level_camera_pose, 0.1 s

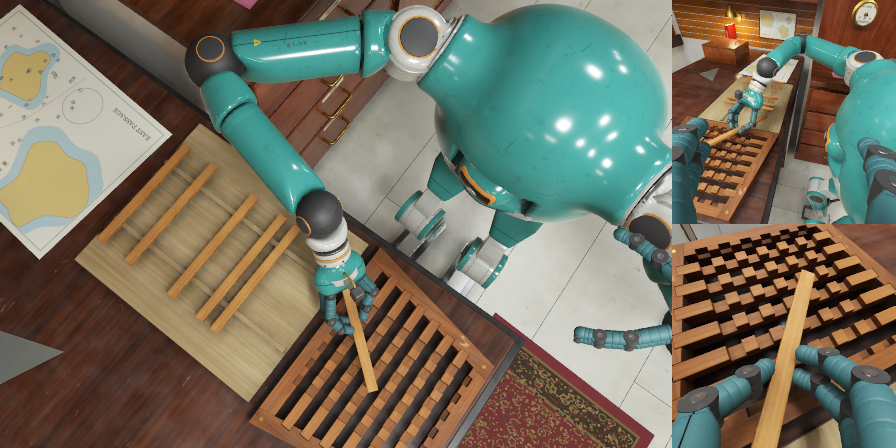R 36 984 135, 25 78 -57, -85 -10 -51, 14, tips 0 -16 145, 12 18 147, -12 12 147. L 354 708 140, -82 38 44, 46 -3 89, 126, tips 0 75 145, 12 -74 147, -12 -74 147. Base. Camera 1836, 0 95 30, 100 0 0
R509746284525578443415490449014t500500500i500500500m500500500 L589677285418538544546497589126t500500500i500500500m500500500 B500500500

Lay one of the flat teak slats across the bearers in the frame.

R514746282535578448423491436000t500505498m500493497
